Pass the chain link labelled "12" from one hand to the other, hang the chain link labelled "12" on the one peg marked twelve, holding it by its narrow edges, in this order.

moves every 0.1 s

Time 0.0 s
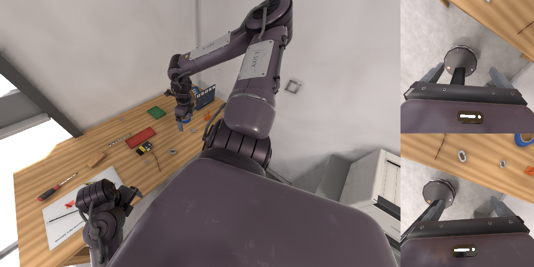C550 R481629376500600500536500593110e540523349 L433650276500600500536500593110e464627197

R501499498 L501499499
hold
Le492499500
L500500498e487498499
Le487497499
hold
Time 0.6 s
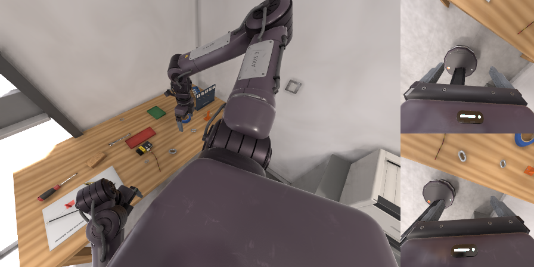C550 R481629376500600500536500593110e540523349 L433650276500600500536500593110e460626196

hold
hold
hold
B502496498
B504489495
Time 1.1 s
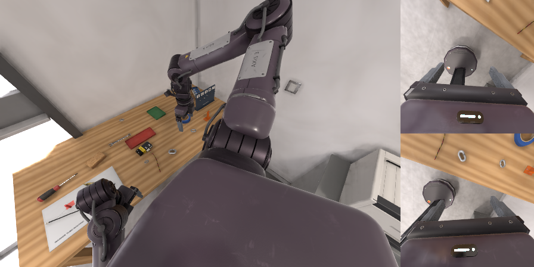C549 R481629377500600500536500593110e540523350 L433650277500600500536500593110e460626196

B507482493
B509476490
B512470488
B514464485
B515460483
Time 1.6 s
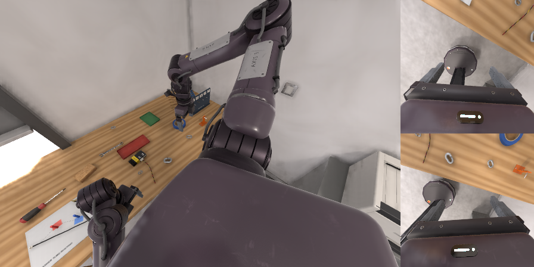C549 R481629377500600500536500593110e540523347 L433650277500600500536500593110e460626194

B516456482
B518452481
B519449479
B520447478
B520446477
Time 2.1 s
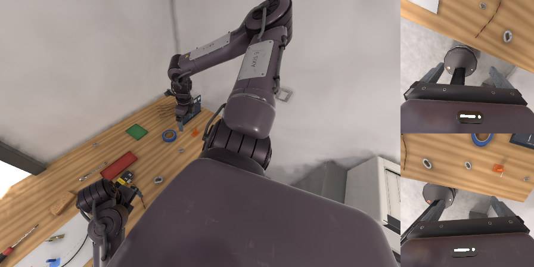C549 R481629377500600500536500593110e539523346 L433650276500600500536500593110e460626193

B520446477
B520447478
B520448479
B519450480
B517454481
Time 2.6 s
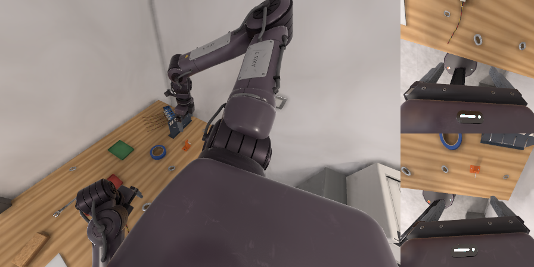C550 R481629376500600500536500593110e540523346 L433650276500600500536500593110e460626192

B516458482
B514462484
B513467486
B511473489
B508479491
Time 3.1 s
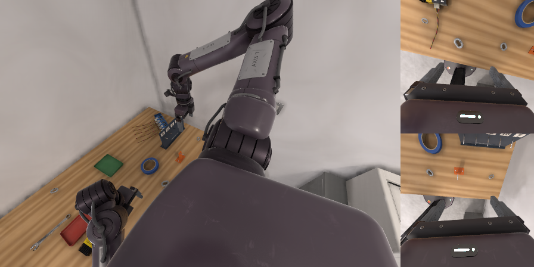C550 R481629376500600500536500593110e540523346 L433650275500600500536500593110e460626193

B505485494
B503492497
hold
hold
hold
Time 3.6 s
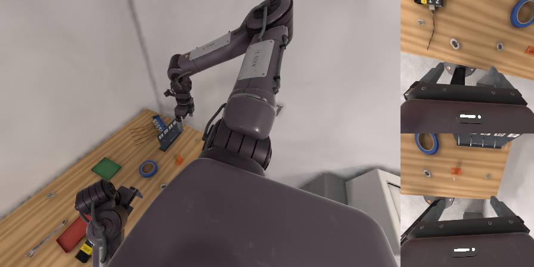C550 R481629376500600500536500593110e540523349 L433650276500600500536500593110e460626196

hold
hold
L498502497501501504474
L495504492503503508500
L492506488505505511500
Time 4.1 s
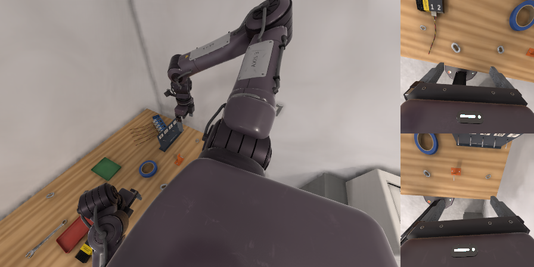C550 R481630376500600499536500593110e540523348 L431652274492600503539501592110e459626191

L491508486506506513500
L490510485505506514500
L490510485505507515500
L489510486505508515500
L490511486504508515500
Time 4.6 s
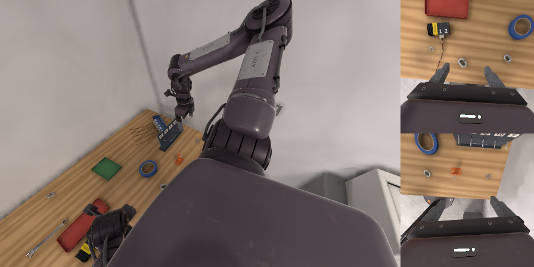C549 R481629377500600500536500593110e540523349 L425657267466593514550505586084e451625173

L490512486503509515500
L490513485502510515500
L491515484501510514500
L491518484500511513500
L493521485497513510500
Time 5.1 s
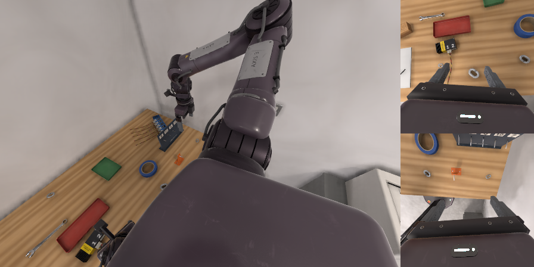C549 R481629377500600500536500593110e540523349 L420666260446581524563519575084e430610160

L494524486495514507500
L498526489493515503500
L501526493492515499500
L504525496491513494500
L505522498491512491500
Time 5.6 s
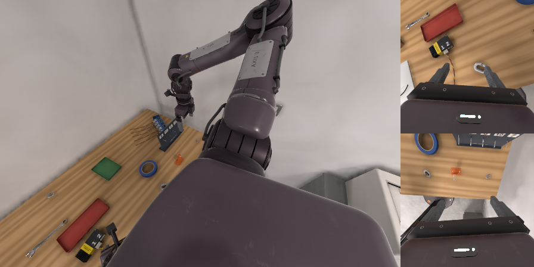C549 R481629377500600500536500593110e541523349 L419679256452584527579528554084e433610155

L505519499492511489500
L505518501492509487500
L507516502492508486500
L507514502493508486500e531521528
L506512502495507487500e524516531
